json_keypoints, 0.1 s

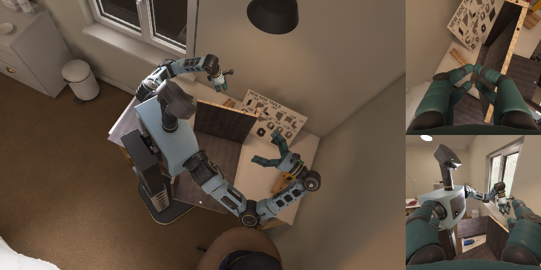R 315 -300 1479, -28 96 0, 96 28 -1, 112, tips 18 -73 127, 19 73 127, -19 73 127, -19 -73 127. L 466 132 1231, 35 -21 -91, -52 -85 -1, 0, tips 18 6 130, 19 -7 131, -19 -9 131, -19 11 131. Base. Camera -177 -432 2448, 29 29 -91, 82 -57 8
{"right": {"points": [348.5, -415.4, 1479.3, 251.8, -318.6, 1479.8, 378.2, -281.8, 1478.7], "thumb": [18.4, -73.1, 126.7], "index": [18.6, 73.0, 126.9], "middle": [-18.6, 72.7, 126.9], "ring": [-18.6, -73.1, 127.0]}, "left": {"points": [424.1, 157.0, 1340.4, 460.9, 123.4, 1230.8, 471.4, 140.4, 1230.9], "thumb": [18.2, 6.3, 130.4], "index": [18.6, -6.8, 130.6], "middle": [-18.6, -9.5, 131.4], "ring": [-18.6, 10.7, 131.2]}, "base": [0.0, 0.0, 0.000]}

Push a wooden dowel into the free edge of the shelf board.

{"right": {"points": [348.5, -415.9, 1479.3, 251.7, -319.1, 1479.7, 378.1, -282.3, 1478.7], "thumb": [18.4, -74.0, 126.0], "index": [18.6, 73.3, 126.8], "middle": [-18.6, 72.8, 126.8], "ring": [-18.6, -73.4, 126.7]}, "left": {"points": [404.0, 121.1, 1395.2, 439.9, 86.9, 1285.4, 450.5, 104.1, 1285.4], "thumb": [18.2, 4.3, 130.3], "index": [18.6, -4.1, 129.6], "middle": [-18.6, -3.7, 128.9], "ring": [-18.6, 4.6, 128.8]}, "base": [0.2, -0.1, 0.000]}
